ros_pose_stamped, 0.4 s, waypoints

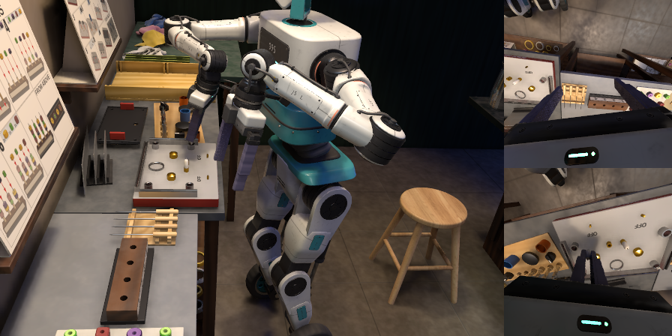R 378 -41 105, 20 -16 -97, 60 80 -1, 11. L 397 350 212, 21 0 -98, 0 100 0, 128. Base. Camera 746 1279 806, -35 -79 -51, -93 37 7
right_pose: {position: {x: 0.3777, y: -0.0405, z: 0.1053}, orientation: {x: 0.311, y: 0.942, z: -0.043, w: 0.123}}
right_gripper: {position: 0.0108}
left_pose: {position: {x: 0.3969, y: 0.3504, z: 0.2119}, orientation: {x: 0.000, y: 0.994, z: 0.001, w: 0.107}}
left_gripper: {position: 0.1280}
base: {forward: 0.0000, left: 0.0000, turn_left: 0.000}

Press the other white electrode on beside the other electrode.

right_pose: {position: {x: 0.4045, y: 0.0113, z: 0.0913}, orientation: {x: 0.228, y: 0.965, z: -0.029, w: 0.127}}
right_gripper: {position: 0.0000}
left_pose: {position: {x: 0.3965, y: 0.3508, z: 0.2122}, orientation: {x: 0.001, y: 0.994, z: 0.000, w: 0.108}}
